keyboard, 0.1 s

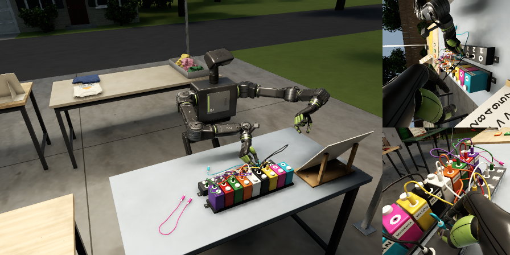R 315 859 1109, 52 67 -54, -72 1 -69, 2, tips 15 34 124, 16 57 125, 6 45 64, -10 43 57, -21 41 51. L 564 695 1168, -6 70 -71, 100 0 -8, 13, tips 15 -27 124, 16 -66 126, 7 -44 74, -10 -40 66, -21 -39 59. Base. Camera 935, -2 49 87, 100 4 0

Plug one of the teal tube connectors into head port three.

R> f1 x2
